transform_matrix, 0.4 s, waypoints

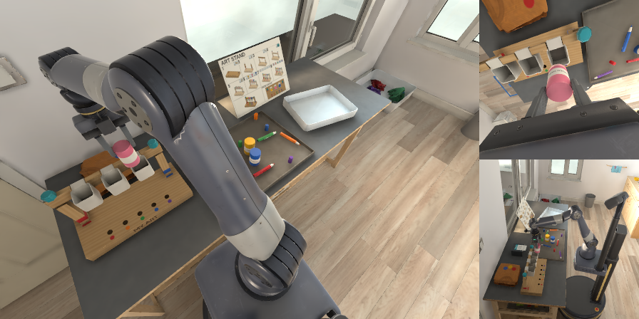R 507 205 329, -14 -3 -99, 13 -99 1, 47. Base. Camera 4 116 784, 51 -31 -80, -52 -86 0
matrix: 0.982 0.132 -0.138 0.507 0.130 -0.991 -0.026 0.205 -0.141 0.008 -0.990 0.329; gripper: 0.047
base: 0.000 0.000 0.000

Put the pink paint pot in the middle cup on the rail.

matrix: 0.982 0.133 -0.137 0.520 0.132 -0.991 -0.019 0.280 -0.139 0.000 -0.990 0.323; gripper: 0.042
